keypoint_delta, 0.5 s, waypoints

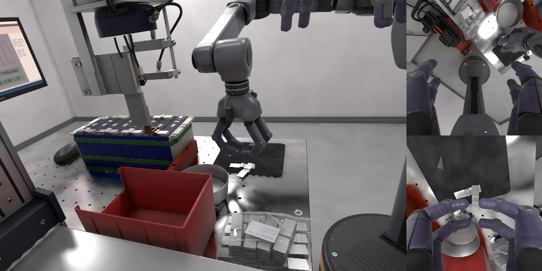R 64 350 601, 0 100 0, 82 0 -57, 17, tips 22 -19 156, 22 18 156, -22 17 156, -22 -18 156. L 213 24 440, 0 100 0, -43 0 90, 151, tips 22 88 176, 22 -88 176, -22 -88 176, -22 88 176. Camera 415, -6 42 91, 99 13 0

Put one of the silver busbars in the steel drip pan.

R518557517493501507505501494t500496500i500505500m500506500r500494500 L500500501501499500501499500
